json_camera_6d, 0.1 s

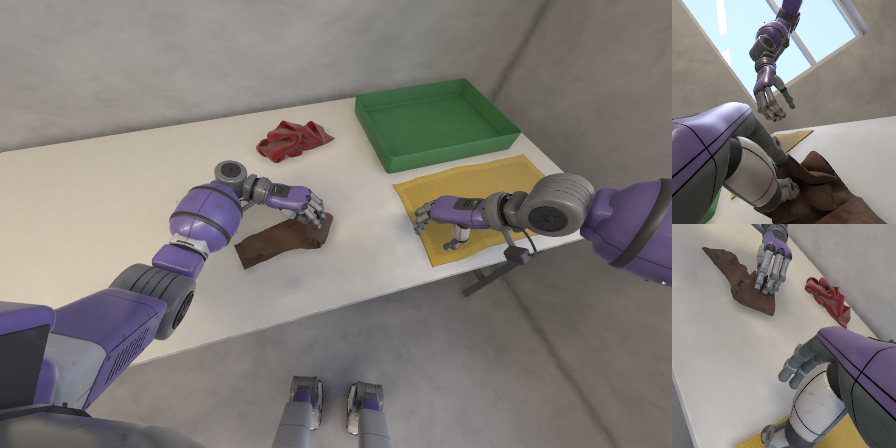R 217 29 528, 0 53 85, -76 -55 34, 51, tips 15 14 124, 21 80 125, 4 80 125, -12 80 121. L -48 -3 601, 58 53 63, -79 17 58, 3, tips 15 -33 124, 22 -51 126, 3 -50 127, -13 -48 122. Base. Head 5 58. Camera 564, 0 -53 -85
{"right": {"position": [0.217, 0.029, 0.528], "rotation": [-0.644, 0.649, -0.404, -0.765, -0.546, 0.342], "gripper": 0.051, "thumb": [0.015, 0.014, 0.124], "index": [0.021, 0.080, 0.125], "middle": [0.004, 0.080, 0.125], "ring": [-0.012, 0.080, 0.121]}, "left": {"position": [-0.048, -0.003, 0.601], "rotation": [-0.200, 0.832, -0.518, -0.793, 0.173, 0.584], "gripper": 0.003, "thumb": [0.015, -0.033, 0.124], "index": [0.022, -0.051, 0.126], "middle": [0.003, -0.050, 0.127], "ring": [-0.013, -0.048, 0.122]}, "base": [0.000, 0.000, 0.000], "head": [0.088, 1.012]}

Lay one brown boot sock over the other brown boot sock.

{"right": {"position": [0.217, 0.029, 0.528], "rotation": [-0.644, 0.649, -0.404, -0.765, -0.546, 0.342], "gripper": 0.051, "thumb": [0.015, 0.014, 0.124], "index": [0.021, 0.080, 0.125], "middle": [0.004, 0.079, 0.125], "ring": [-0.012, 0.079, 0.121]}, "left": {"position": [-0.060, -0.001, 0.609], "rotation": [-0.148, 0.841, -0.520, -0.729, 0.263, 0.632], "gripper": 0.000, "thumb": [0.021, -0.076, 0.101], "index": [0.018, -0.025, 0.112], "middle": [0.006, -0.035, 0.118], "ring": [-0.013, -0.047, 0.122]}, "base": [0.000, 0.000, 0.000], "head": [0.089, 1.011]}
